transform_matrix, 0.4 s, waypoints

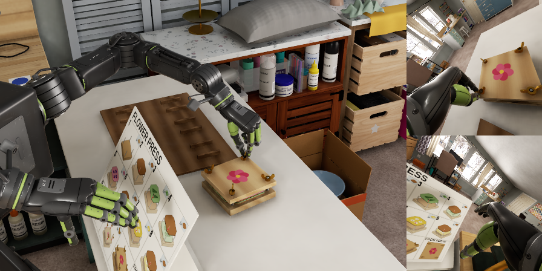R 450 -117 267, 36 21 -91, 78 46 42, 96, tips 15 -12 123, 21 106 124, 4 107 125, -13 107 122, -28 105 102. L 480 453 70, 12 -1 -99, -99 8 -12, 0, tips 15 -39 125, 16 -54 126, 6 -43 74, -10 -40 66, -22 -39 60. Base. Camera 918 -630 870, -39 75 -54, 90 44 -4
right matrix: -0.508 0.780 0.364 0.450 0.861 0.461 0.214 -0.117 -0.001 0.422 -0.906 0.267; gripper: 0.096; thumb: 0.015 -0.012 0.123; index: 0.021 0.106 0.124; middle: 0.004 0.107 0.125; ring: -0.013 0.107 0.122; little: -0.028 0.105 0.102
left matrix: -0.079 -0.990 0.118 0.480 -0.997 0.079 -0.012 0.453 0.002 -0.118 -0.993 0.070; gripper: 0.000; thumb: 0.015 -0.039 0.125; index: 0.016 -0.054 0.126; middle: 0.006 -0.043 0.074; ring: -0.010 -0.040 0.066; little: -0.022 -0.039 0.060
base: 0.000 0.000 0.000

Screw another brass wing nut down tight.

right thumb: 0.014 -0.012 0.123; middle: 0.004 0.106 0.125; little: -0.029 0.105 0.102
left matrix: -0.079 -0.990 0.118 0.480 -0.997 0.079 -0.012 0.455 0.002 -0.118 -0.993 0.070; thumb: 0.017 -0.056 0.119; index: 0.018 -0.041 0.120; middle: 0.006 -0.044 0.069; ring: -0.010 -0.040 0.061; little: -0.020 -0.039 0.055
